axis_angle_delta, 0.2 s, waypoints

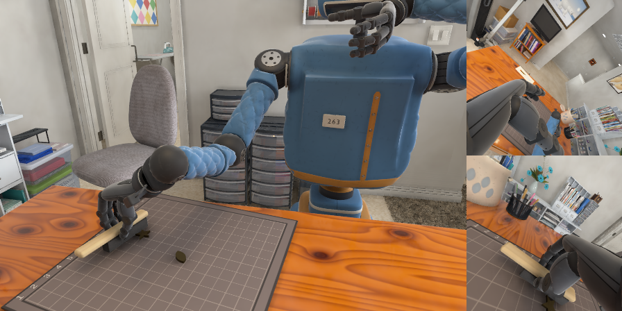R 624 -525 44, 1 -21 -98, -26 -94 20, 21, tips 17 23 124, 25 60 125, 6 60 125, -14 61 121. L 382 -74 446, 28 -94 -19, -89 -33 32, 96, tips 17 13 122, 29 -106 123, 6 -107 125, -18 -107 121. Camera 1127 -145 443, -90 -21 -37, -22 98 -1

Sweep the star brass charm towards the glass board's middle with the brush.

right position: 1.4 2.9 0.1; gripper: 0.6; thumb: 0.3 2.9 -0.9; index: -0.1 -1.4 -0.5; middle: 0.0 -1.0 -0.4; ring: 0.0 -0.2 -0.1
left position: 0.0 0.0 0.0; rotation: -0.59 -0.77 -0.25 0.1
